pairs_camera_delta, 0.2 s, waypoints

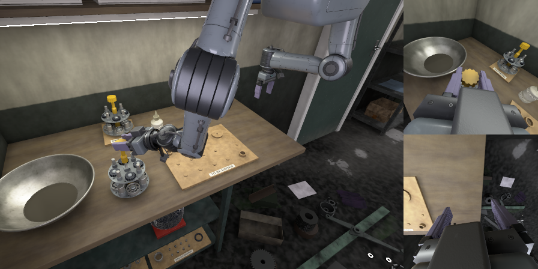R 339 -228 1198, -4 80 60, 77 -35 53, 94. L -276 26 746, -89 7 45, 34 -55 76, 40. Base. Camera 1519, 4 -80 -60

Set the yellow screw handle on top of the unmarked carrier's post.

R: position x=+0 y=+0 z=+0 | L: position x=+0 y=+4 z=+4 rotation rx=+0.0 ry=+0.4 rz=-0.6 grip=-10 | base forward=+0 left=+0 turn_left=+0.0
